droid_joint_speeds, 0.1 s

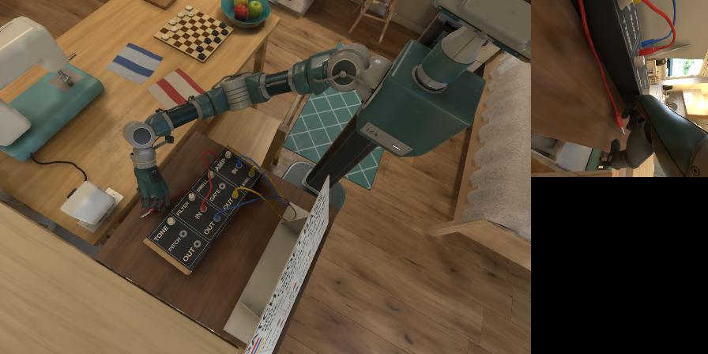R joints 22 50 0 67 88 -73 -116, 580 -452 12, 58 -11 -81, 15 99 -2, 26, tips 16 18 107, 17 74 105, 7 44 74, -10 40 66, -21 39 60. Torso joints 654. Base. Camera 616 -125 796, -38 -10 -92, -55 83 13

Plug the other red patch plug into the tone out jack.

[0.07, -0.04, -0.02, -0.14, 0.02, -0.02, -0.12, 0.72, 0.000, 0.000, 0.000, 0.000, 0.000, 0.000, 0.000, 0.000, 0.000, 0.000, 0.000, 0.000, 0.000, 0.000, 0.000, -0.001, 0.000, 0.000, 0.00]
